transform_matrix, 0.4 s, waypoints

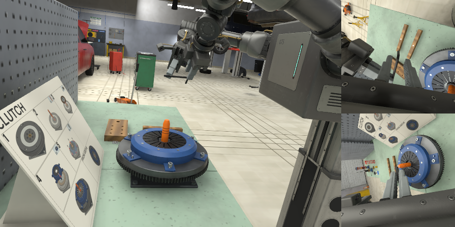R 506 -58 299, 23 78 -58, 16 -62 -76, 6. L 436 -49 312, 16 -62 -77, -20 74 -64, 26. Base. Camera 499 788 406, -2 -96 -29, -99 -2 12
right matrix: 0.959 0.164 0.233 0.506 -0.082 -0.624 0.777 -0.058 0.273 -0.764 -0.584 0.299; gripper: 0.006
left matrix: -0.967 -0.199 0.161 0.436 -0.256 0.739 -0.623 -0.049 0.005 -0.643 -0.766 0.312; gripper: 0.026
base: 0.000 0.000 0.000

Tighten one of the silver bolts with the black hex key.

right matrix: 0.959 0.156 0.234 0.506 -0.085 -0.633 0.769 -0.060 0.269 -0.758 -0.594 0.299; gripper: 0.000
left matrix: -0.967 -0.199 0.162 0.441 -0.256 0.739 -0.622 -0.066 0.004 -0.643 -0.766 0.292
base: 0.000 0.000 -0.001
